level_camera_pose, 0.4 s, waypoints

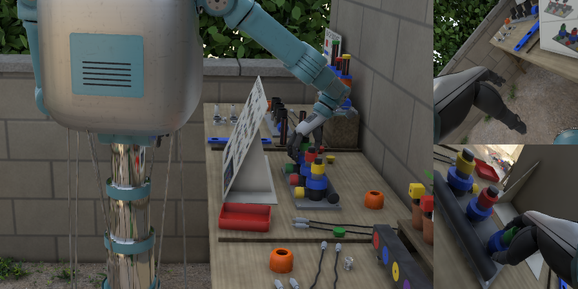R 292 600 1766, 0 100 1, -92 0 -39, 50, tips 15 16 124, 22 82 125, 4 81 125. L -163 576 1837, 0 100 0, -12 0 -99, 96, tips 15 12 123, 21 -106 124, 4 -106 125. Base. Camera 670, 1 31 95, 100 -2 0
R573650692500600501408500461050t500500500i500500500m500500500 L459644709500600500488500401096t500500500i500500500m500500500 B500500500

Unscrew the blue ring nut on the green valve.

R573650691500600500446500416038t500503500i499498500m500499500
